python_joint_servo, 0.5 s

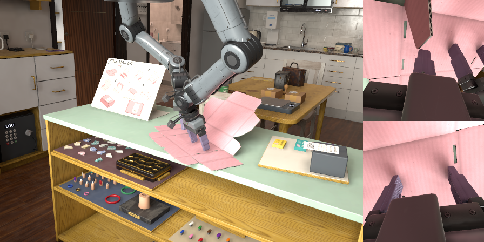R joints 29 19 -106 84 -6 -64 111, 263 -32 19, 36 -1 -93, -2 -100 0, 85. L joints 20 38 -74 92 -39 -32 109, 267 101 48, -1 -32 -95, -1 -95 32, 0. Torso joints 646. Base. Camera -425 -1088 509, 47 83 -30, 88 -48 4
right.servo_j([0.508, 0.332, -1.847, 1.471, -0.099, -1.119, 1.939])
right.gripper.move(0.085)
left.servo_j([0.352, 0.660, -1.299, 1.605, -0.682, -0.558, 1.907])
left.gripper.move(0.000)
torso.move(0.646)
base.move(0.000, 0.000, 0.000)

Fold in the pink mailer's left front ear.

right.servo_j([0.373, 0.299, -1.411, 1.337, -0.624, -0.991, 1.973])
left.servo_j([0.248, 0.844, -1.346, 1.801, -0.601, -0.713, 1.895])
torso.move(0.645)
